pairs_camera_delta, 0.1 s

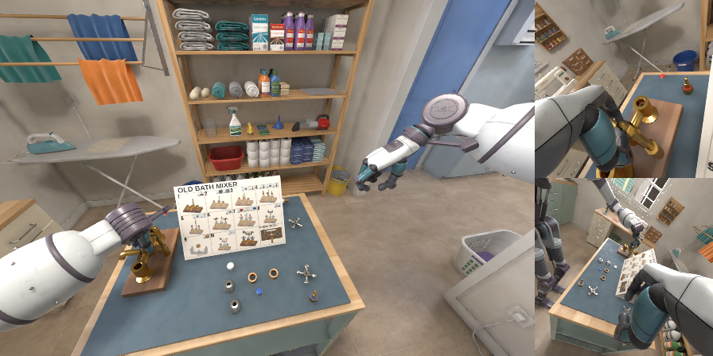R 329 37 559, 1 81 59, -100 4 -3, 14, tips 24 34 133, 26 82 135, 8 54 93. L -458 258 663, 1 81 59, 89 26 -37, 15, tips 23 -33 133, 26 -82 134, 9 -54 85. Base. Camera 706, 0 -81 -59

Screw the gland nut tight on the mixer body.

R: position x=+0 y=+0 z=+1 grip=+1 thumb thumb_x=+0 thumb_y=+0 thumb_z=+0 index index_x=+0 index_y=+0 index_z=+0 middle middle_x=+0 middle_y=+0 middle_z=+0 | L: position x=-1 y=-1 z=+1 rotation rx=-0.4 ry=-0.3 rz=+0.0 grip=-15 thumb thumb_x=+2 thumb_y=-14 thumb_z=-5 index index_x=+2 index_y=+13 index_z=-5 middle middle_x=+0 middle_y=+0 middle_z=-4 | base forward=+0 left=+0 turn_left=+0.0
